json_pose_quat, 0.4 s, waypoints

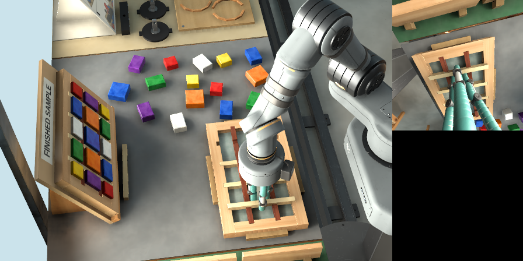R 371 30 35, -5 0 -100, 87 50 -4, 19. Base. Camera 589 786 1351, -5 -60 -80, -99 12 -2
{"arm": {"position": [0.371, 0.030, 0.035], "rotation": [0.022, -0.501, -0.865, 0.012], "gripper": 0.019}, "base": [0.000, 0.000, 0.000]}

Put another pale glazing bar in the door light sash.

{"arm": {"position": [0.372, 0.032, 0.034], "rotation": [0.023, -0.501, -0.865, 0.014], "gripper": 0.009}}
